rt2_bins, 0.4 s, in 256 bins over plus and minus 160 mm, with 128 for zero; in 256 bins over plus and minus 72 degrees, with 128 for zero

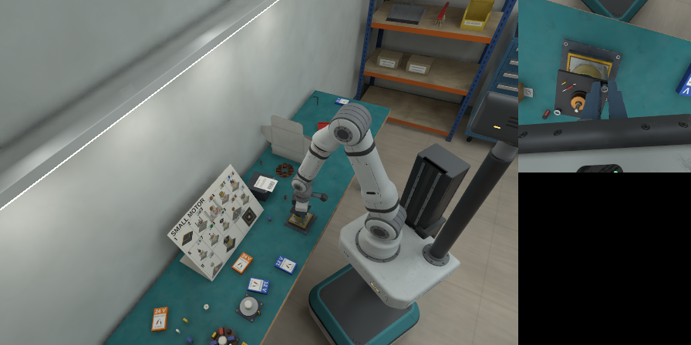R 202 -289 118, 0 1 -100, 69 73 0, 9. Base. Camera 652 354 1273, -26 -62 -74, -86 50 -11

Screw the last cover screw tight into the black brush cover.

0 128 128 128 128 128 127 200 128 128 128
